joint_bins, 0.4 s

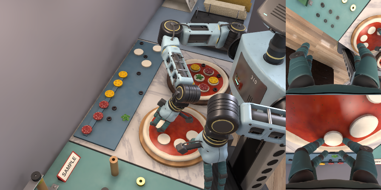R joints 96 12 -95 104 74 -99 34, 447 -14 46, 35 -24 -91, 56 83 0, 43, tips 18 -29 131, 19 30 131, -19 22 130, -19 -22 130. L joints -10 135 28 96 -45 95 -66, 417 318 266, 0 0 -100, 0 -100 0, 112, tips 19 66 131, 19 -66 131, -19 -66 131, -19 66 131. Torso joints 617. Base. Camera 676 659 964, -16 -66 -73, -98 22 2

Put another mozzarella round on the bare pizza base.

133 130 135 130 134 122 125 114 128 121 129 128 137 129 128 132 128 128 124 128 128 128 128 128 128 128 128 255 128 128 128 128 128 128 128 128 128 128 128 128 128 128 128 128
